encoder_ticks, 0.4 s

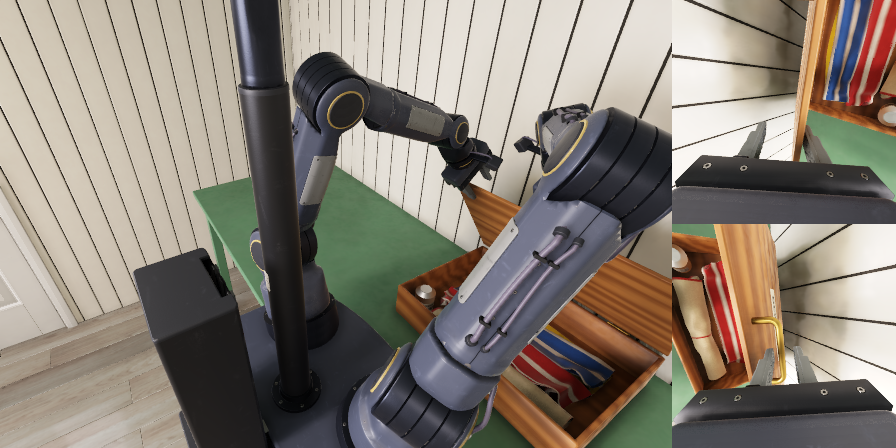R joints -23 25 5 85 -40 56 -48, 564 -87 404, 50 -1 -87, 87 -2 50, 27. L joints -75 39 -75 102 26 27 -100, 556 111 380, 67 -2 -74, -74 2 -67, 49. Torso joints 593. Base. Camera -181 -370 794, 46 70 -55, 84 -55 -1
1787,2336,2108,3014,1595,2688,1501,27,1194,2492,1199,3210,2345,2352,909,49,593,0,0,2048

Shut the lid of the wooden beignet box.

1794,2351,2103,3019,1589,2665,1506,27,1194,2492,1199,3211,2346,2349,909,49,594,0,0,2048
